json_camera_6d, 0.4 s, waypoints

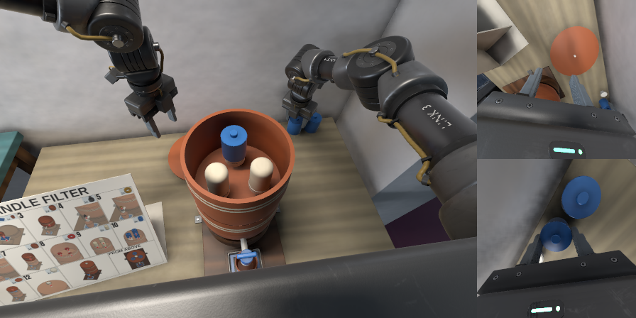R 221 -147 878, 12 40 91, 79 51 -33, 55. L -193 -89 599, 0 54 84, 51 -73 46, 54. Base. Head -7 57. Camera 717, 0 -54 -84
{"right": {"position": [0.221, -0.147, 0.878], "rotation": [0.595, -0.763, 0.252, 0.795, 0.511, -0.327], "gripper": 0.055}, "left": {"position": [-0.193, -0.089, 0.599], "rotation": [-0.860, -0.429, 0.275, 0.510, -0.726, 0.462], "gripper": 0.054}, "base": [0.000, 0.000, 0.000], "head": [-0.131, 1.000]}

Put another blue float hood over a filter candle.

{"right": {"position": [0.220, -0.226, 0.755], "rotation": [0.594, -0.764, 0.252, 0.795, 0.511, -0.326], "gripper": 0.053}, "left": {"position": [-0.193, -0.089, 0.599], "rotation": [-0.860, -0.429, 0.275, 0.510, -0.726, 0.462], "gripper": 0.054}, "base": [0.000, 0.000, 0.000], "head": [-0.130, 1.000]}
